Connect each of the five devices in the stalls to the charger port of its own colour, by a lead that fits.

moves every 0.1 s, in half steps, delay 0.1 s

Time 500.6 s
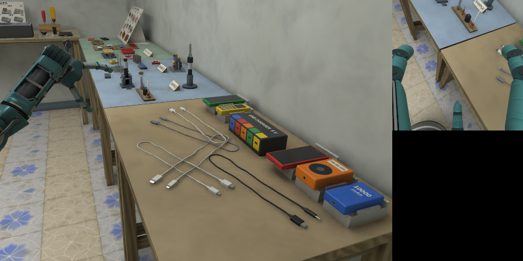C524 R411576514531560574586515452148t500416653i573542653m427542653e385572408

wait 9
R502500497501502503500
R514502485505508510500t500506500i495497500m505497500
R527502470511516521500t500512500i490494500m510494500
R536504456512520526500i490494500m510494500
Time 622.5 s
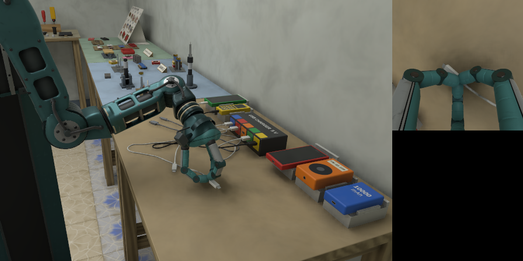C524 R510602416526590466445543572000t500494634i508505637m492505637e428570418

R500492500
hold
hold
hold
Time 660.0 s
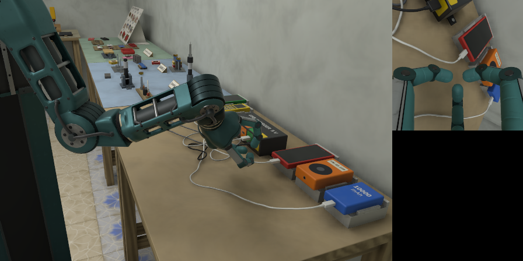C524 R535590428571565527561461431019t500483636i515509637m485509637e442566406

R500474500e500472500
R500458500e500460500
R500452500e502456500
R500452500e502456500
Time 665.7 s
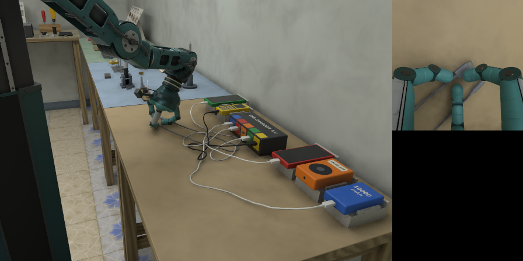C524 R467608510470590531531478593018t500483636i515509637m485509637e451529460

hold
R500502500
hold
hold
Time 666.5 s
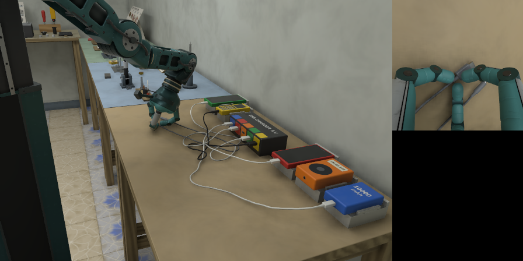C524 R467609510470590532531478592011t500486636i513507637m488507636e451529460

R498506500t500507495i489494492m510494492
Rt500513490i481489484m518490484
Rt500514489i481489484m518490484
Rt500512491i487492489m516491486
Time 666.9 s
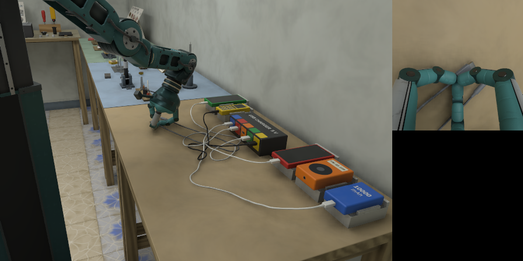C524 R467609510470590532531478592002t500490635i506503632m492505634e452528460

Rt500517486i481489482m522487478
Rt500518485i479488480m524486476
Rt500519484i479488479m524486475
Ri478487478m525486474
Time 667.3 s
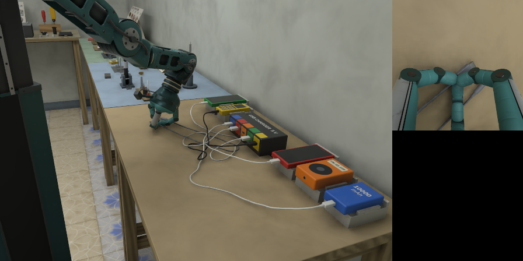C524 R467609510471590532531478592001t500490636i506503633m492505635e451529460

R498500500t500520483i478487477m525485473
R498494500
R498490500504500498500t500520482i477487476m526485472
R498490500514502492500t500518485i480488481m523487477
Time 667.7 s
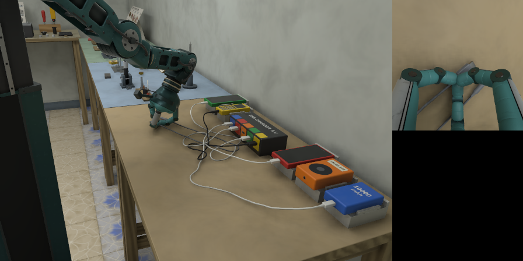C524 R467608510470590532531478592000t500491636i506503634m492505636e451529460

R496490496520504486500t500515488i483490485m520488481
R496490494522504482500t500517485i480489481m523487477
R498490496522504482500t500516487i482490484m521488481
R498490500522504484500
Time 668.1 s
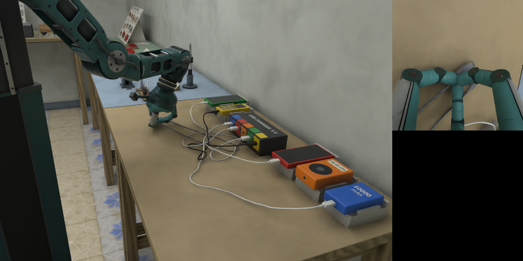C524 R466606510480588543530464588000t500491637i505503634m492505637e443542449

R500486500520504484500m521488480
R500474500520504484500
R498470498518504488500
R498482498
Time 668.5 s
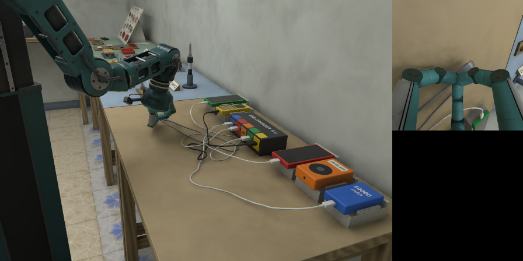C524 R467601510493581558527445579000t500491637i505503635m492505637e434550438

hold
R502500502500500500500
hold
R504496496502506500500
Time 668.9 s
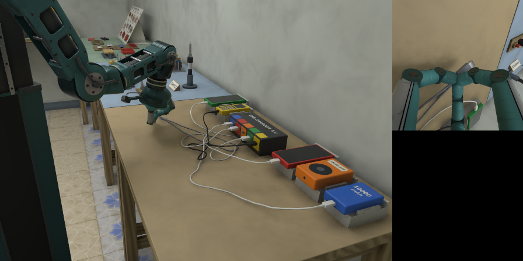C524 R467600510494579560527443578000t500491637i505503635m492505637e434550438

R508486486506520500500
R516482476508532500500
R524484472508536500500
R530488470506536504500
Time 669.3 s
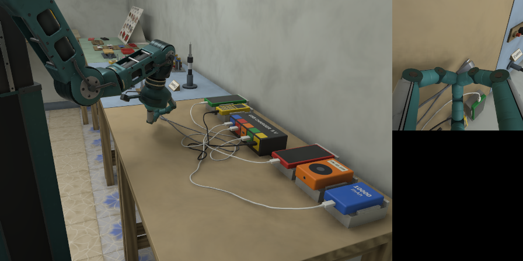C524 R469597508503577563537440571000t500491637i505503635m492505637e432552434

R534492470504536506500
R534496470502536508500
R534496470502536508500
R534496470502536508500
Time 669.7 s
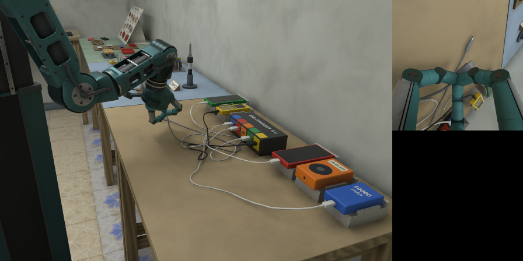C524 R476595501517576563557440557000t500491637i505503635m492505637e431554429

R532498470502534510500
R532500472502534512500
R534500472500534512500
R536500474498534512500
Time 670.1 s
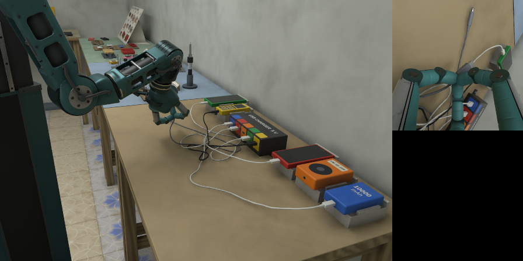C524 R484595495527576558574444538000t500491637i505503635m492505637e431554426

R536500474498534512500
R536500474498534514500
R536500474498534514500
R536502476498534512500
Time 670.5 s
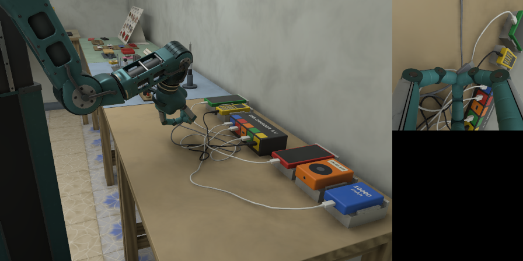C524 R492595489534580549586453518000t500491637i505503635m492505637e435553426

R536502476500536510500
R536502478502536508500
R536504478502536506500
R536506480504536506500
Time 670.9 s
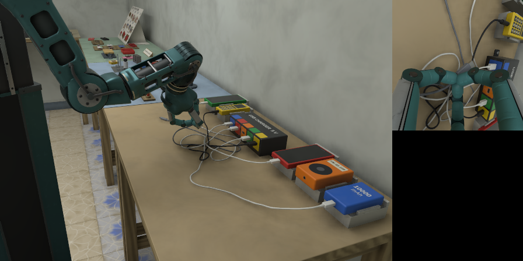C524 R500596483539583540592460494000t500491637i505503635m492505637e438552426

R536506480504536506500
R536506482504536504500
R538506484504536504500
R538508486504534504500
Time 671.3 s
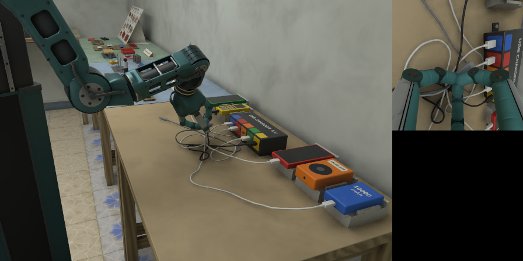C524 R508597479545584530588465468000t500491637i505503635m492505637e440552425

R540508488506536504500
R542510490506536504500
R542512494506536504500
R542512500504530504500
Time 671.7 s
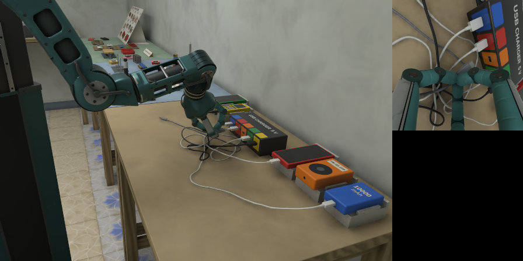C524 R518599476549585520576470442000t500491637i505503635m492505637e445550425

R542510504502516502500t500517485i481489481m522487478
R534504506t500516486i482489483m521488479
R516502504
R504500502500500500500
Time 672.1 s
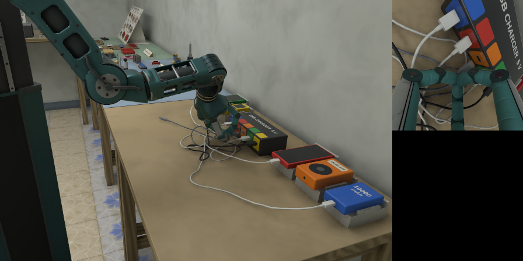C524 R526601476549586516569472434000t500491637i505503635m492505637e450547427

hold
hold
hold
R504500500
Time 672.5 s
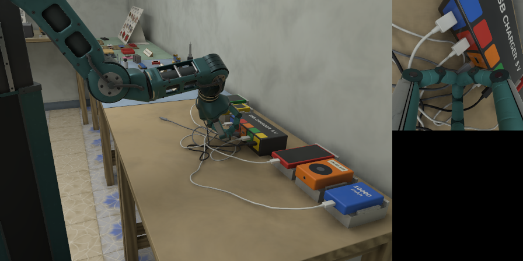C524 R526601477549586515569472434000t500491637i505503635m492505637e450547428

R508498502498500500500
R510498502
R506500502
R506500502
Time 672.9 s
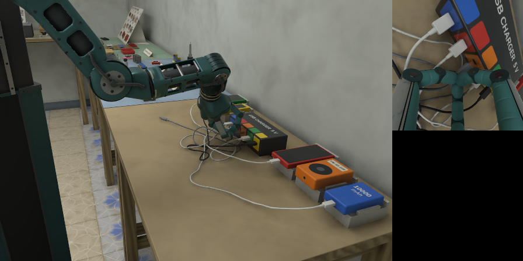C524 R528601477549586515569471434000t500491637i505503635m492505637e452546428

R506498502
R506498502
R508498502t500517485i481489481m522487478
Rt500519483i479488478m524486474
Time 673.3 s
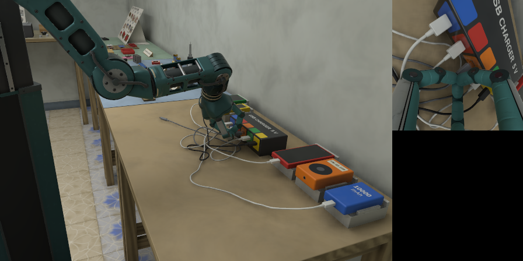C524 R528601477549586515569472434000t500491637i505503635m492505637e453545429

Rt500521481i477487475m526485471
Rt500522479i476486473m527484469
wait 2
R510500504
R514498506
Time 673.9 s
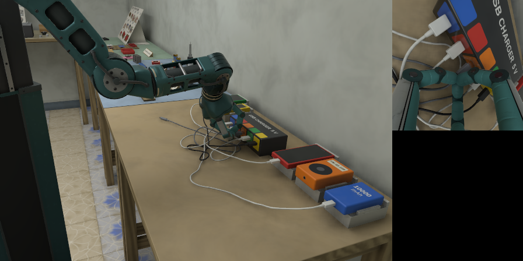C524 R529601477549586515569472434000t500491637i505503635m492505637e453544429

R516498506
R520498508
R524496508
R526496510
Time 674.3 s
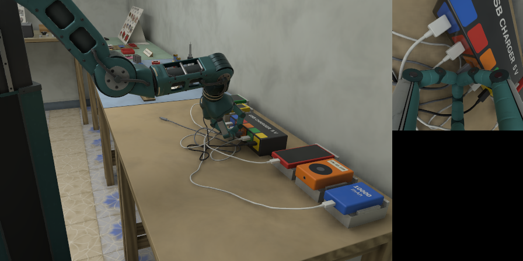C524 R529601478548586514570472434000t500491637i505503635m492505637e455543430

R528496510
R530496512
R530496510t500522480
Ri476486474
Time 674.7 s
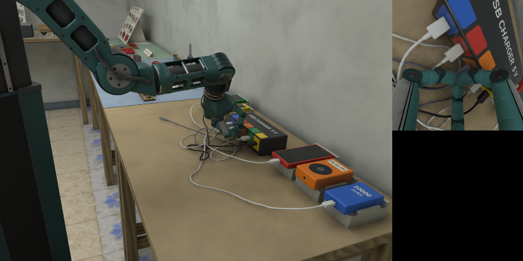C524 R530601478548587514570472434000t500491637i505503635m491505637e456543430

hold
hold
hold
R510498504t500519482i478488477m525485472
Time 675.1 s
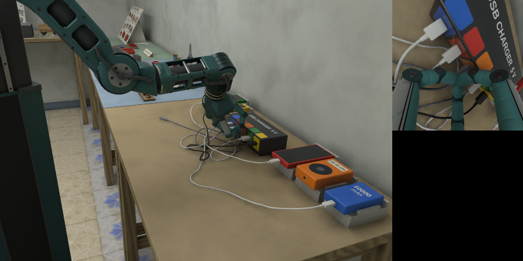C524 R530601478548586515570472434000t500491637i505503635m492505637e456542430

R500498500500500498500t500509490i489494489m514492485
R498500500500500496500t500497497i504502499m499500496
R496500500502500490500t500492500i510506502m493504499
R492498498506500482500t500491501i511507503m492504500
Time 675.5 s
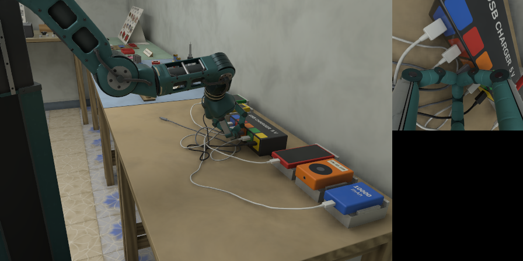C524 R531601478550585515569471434001t500490636i505503634m491505636e454544430

R486496496508500478500t500491502i508505503m492504501
R478490494508500476500t500493501i503502501m496502501
R472482490506500474500
R468470488506500476500m500500501
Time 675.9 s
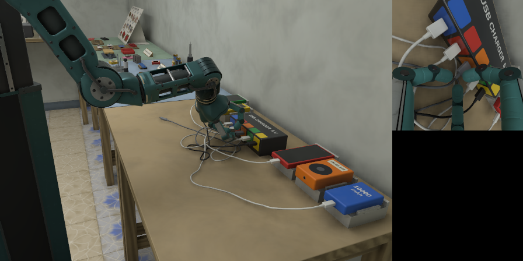C524 R528599477562576519564464432020t500481636i515509637m484509636e445550426

R464462486508500480500t500501500i501501500
R464462492518494490500
R466466502528488502500t500502500
R470472510532486508500
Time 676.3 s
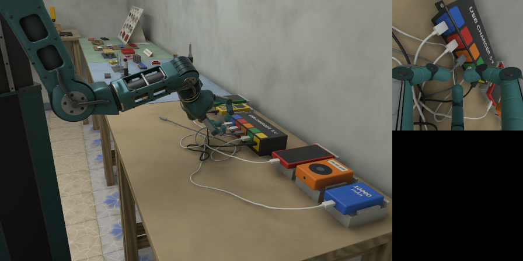C524 R521592475571565526560461430022t500480637i516509637m484509637e432555419

R470476516532484510500
R472480520530484510500
R472482522530484512500
R472484524530484516500
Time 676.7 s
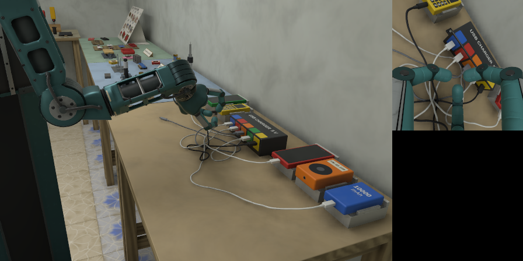C524 R514586479563561548570482431021t500481637i516509637m484509637e429556416

R474484524528484518500
R476486524524484520500
R476486524522482524500
R476486526518482526500
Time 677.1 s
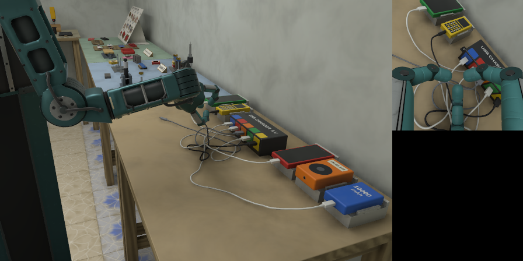C524 R507582486546556569580509440021t500481637i516509637m484509637e433555416

R476486526514482528500
R478486526510482530500
R478488526506484532500
R476488526502484532500
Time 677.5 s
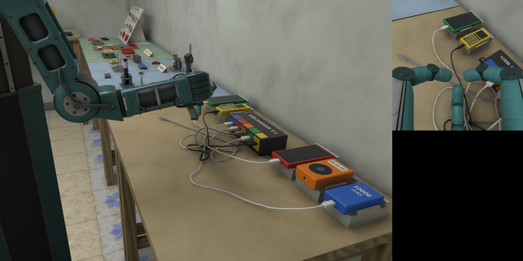C524 R502579491526556578582529451021t500481637i516509637m484509637e438554418

R476488528498484532500
R478488530492484532500
R478488530486484530500
R476488530482486528500
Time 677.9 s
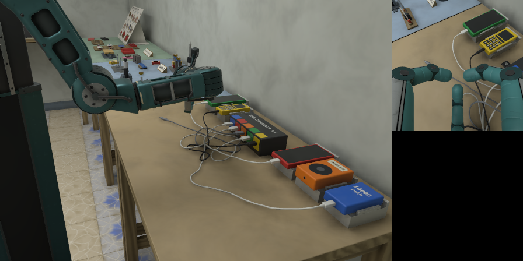C524 R495577498500562578577550461021t500481637i516509637m484509637e448549423

R476488530480488528500
R476488532476488524500
R476486534472488520500
R474488534470490516500
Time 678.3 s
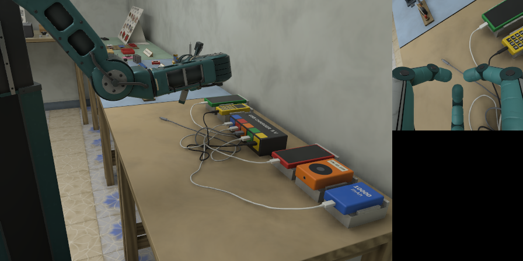C524 R490575504480573566571557459021t500481637i516509637m484509637e455543431

R472488534468492514500
R472488536466492510500
R470488538466492506500
R466490540466494502500
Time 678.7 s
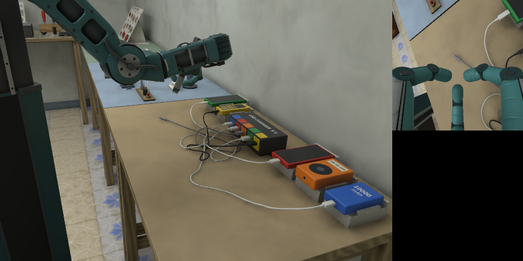C524 R483572511469584545569552449021t500481637i516509637m484509637e458536442

R466492538468494500500
R480494524480496500500
R494496508
hold
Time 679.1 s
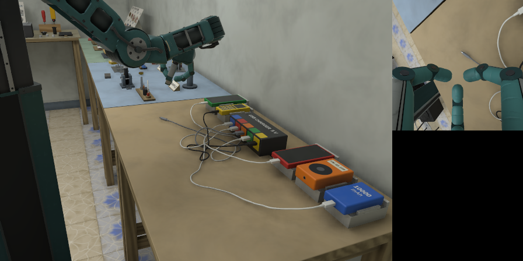C524 R477571517467591527570542443021t500481637i516509637m484509637e459532449

hold
hold
hold
R500508500e500508500
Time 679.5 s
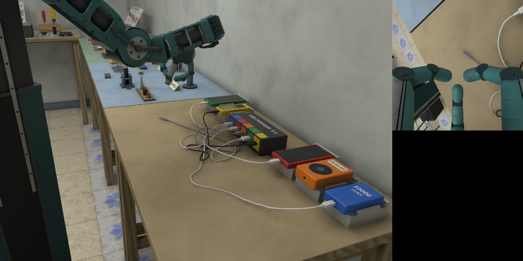C524 R478571517467590527570543443021t500481637i516509637m484509637e459532449

R500522500e500522500
R500538500e500536500
R500548500e500542500
R500550500e500542500
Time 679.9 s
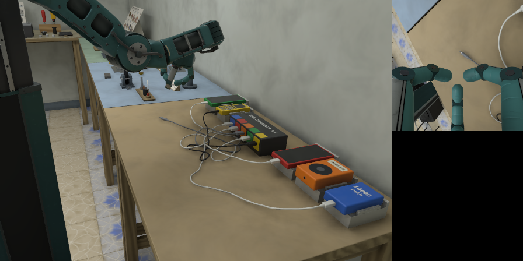C524 R478577517467590527570543443021t500481637i516509637m484509637e459538449

R500546500e500542500
R500540500e500542500
R500540500e500542500
R500540500e500542500
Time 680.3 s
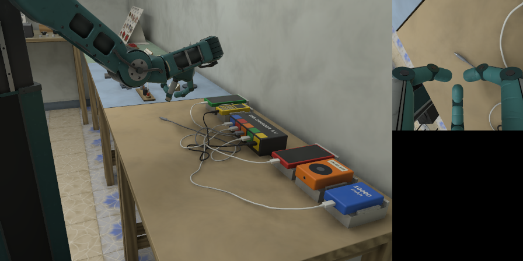C524 R478587517467590527570543443021t500481637i516509637m484509637e459548449

R500542500e500542500
R500540500e500542500
R500532500e500542500
R500516500e500528502
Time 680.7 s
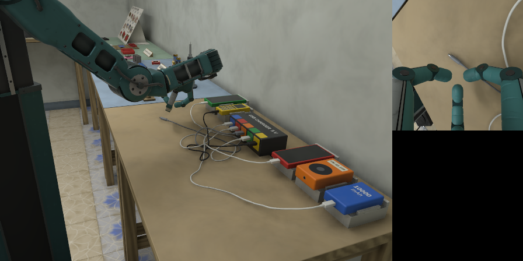C524 R478596517467590527570543443021t500481637i516509637m484509637e459557449

hold
hold
hold
hold
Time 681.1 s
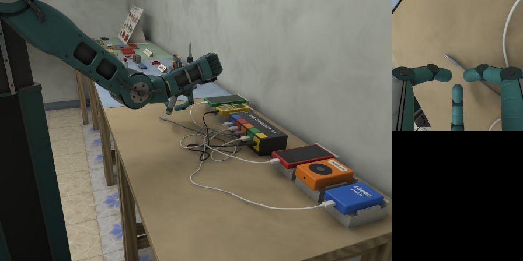C524 R478597517467590527570543443021t500481637i516509637m484509637e459558449

R484514512496500498500
R468528524494498496500
R468534524496496496500
R478534518498498496500
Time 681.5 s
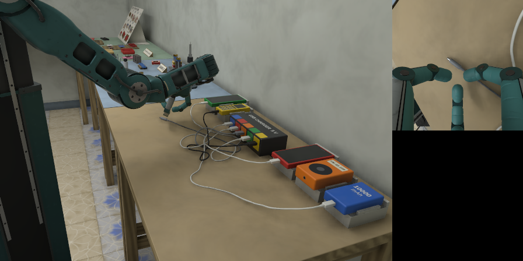C524 R474601520469592524572540443021t500481637i516509637m484509637e456559451

R488530510
R494524502498500498500
R498518500
R498514500500500500500
